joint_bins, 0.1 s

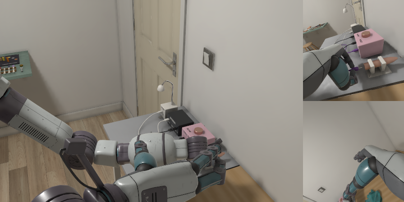R joints 33 68 3 121 -95 44 -101, 628 -306 612, 30 92 -26, 95 -31 2, 119, tips 21 -14 152, 30 130 154, 6 130 155. L joints 51 0 -10 57 -35 -104 120, 818 279 33, 24 13 -96, 40 -91 -2, 0, tips 24 -42 133, 27 -70 136, 9 -55 78. Torso joints 551. Base. Camera 540 -753 994, 8 85 -51, 99 -10 -1

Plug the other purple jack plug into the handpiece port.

128 128 128 128 128 128 128 255 128 128 128 128 128 128 128 128 128 129 128 128 126 128 129 128 0 128 130 129 127 126 130 128 128 128 128 128 128 128
